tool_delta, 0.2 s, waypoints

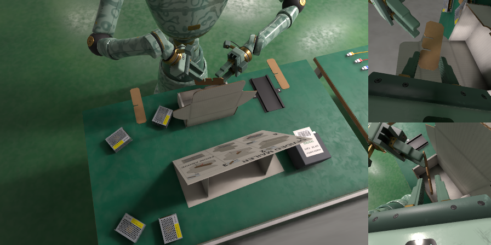R 76 713 537, 74 67 -7, -11 1 -99, 24. L 159 744 547, -71 16 -69, 23 97 -1, 43. Base. Camera 1737, 2 90 43, 100 -3 0

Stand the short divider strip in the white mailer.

R499498514500500500500 L500500500500500500495 B500500500
